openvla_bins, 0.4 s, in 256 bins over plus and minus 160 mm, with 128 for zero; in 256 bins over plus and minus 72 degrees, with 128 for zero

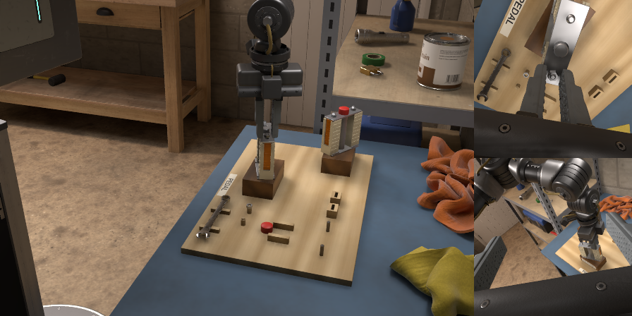R -194 -312 730, 76 -6 64, 58 50 -64, 110. L 55 -51 996, -1 89 46, 100 -3 6, 16. Base. Camera 558, 1 -89 -46

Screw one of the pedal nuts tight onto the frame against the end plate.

128 128 128 128 128 128 255 128 129 128 129 68 97 0 128 128 128
